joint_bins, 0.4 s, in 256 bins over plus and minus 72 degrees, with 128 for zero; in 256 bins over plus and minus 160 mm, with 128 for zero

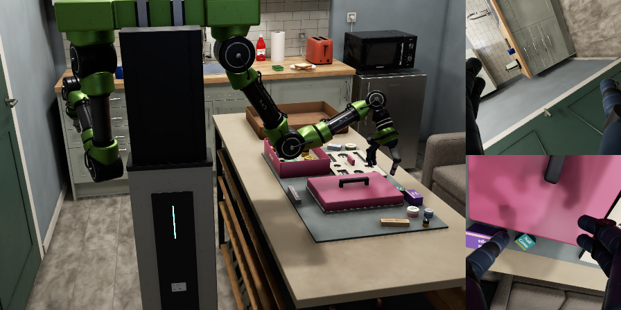R joints 85 24 93 -36 -99 -122, 68 -755 117, 2 2 -100, 90 43 3, 76, tips 0 -47 145, 12 46 147, -12 46 147. L joints 26 -3 142 0 -109 -48, 499 350 247, 89 -10 -45, -36 45 -82, 126, tips 0 75 145, 12 -74 147, -12 -74 147. Torso joints 688. Base. Camera -1467 -47 827, 92 -10 -38, -11 -99 -2

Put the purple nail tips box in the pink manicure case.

137 149 82 124 137 157 154 128 128 128 128 128 128 128 128 128 128 128 128 128 128 128 255 128 128 128 128 128 128 128 128 128 128 128 128 128
